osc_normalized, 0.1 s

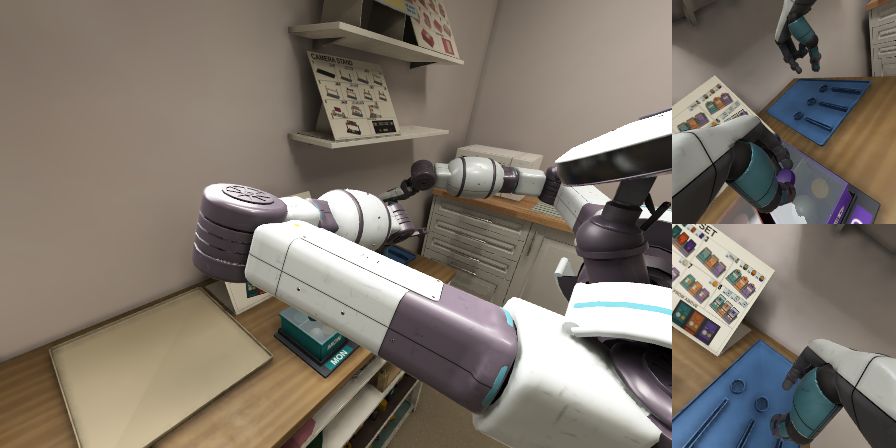R 752 -394 155, 0 0 -100, 100 5 0, 26, tips 21 26 153, 22 90 155, 8 54 93. L 622 -145 104, 0 -1 -100, -92 40 0, 20, tips 21 -36 153, 34 -76 155, 9 -78 154. Base. Camera 178 552 628, 60 -69 -41, -73 -68 7

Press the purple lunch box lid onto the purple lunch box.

[0.000, 0.000, 0.000, 0.000, 0.000, 0.000, 0.57, 0.000, 0.000, 0.000, 0.000, 0.000, 0.000, 0.000, 0.000, 0.000, -0.002, -0.003, -0.007, 0.000, 0.000, 0.000, 0.91, 0.000, 0.000, 0.000, 0.000, 0.000, 0.000, 0.000, 0.000, 0.000, 0.000, 0.000, 0.000]
